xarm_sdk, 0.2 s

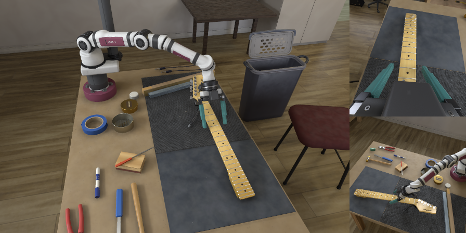R 453 487 943, 58 4 -81, 7 -100 1, 79. Camera 1149 178 1637, -74 15 -66, 20 98 0
arm.set_servo_cartesian([453.1, 487.3, 943.4, 179.6, -35.4, 4.5])
arm.set_gripper_position(844)

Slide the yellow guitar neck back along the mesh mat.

arm.set_servo_cartesian([451.7, 484.7, 984.1, 179.5, -35.4, 4.4])
arm.set_gripper_position(845)
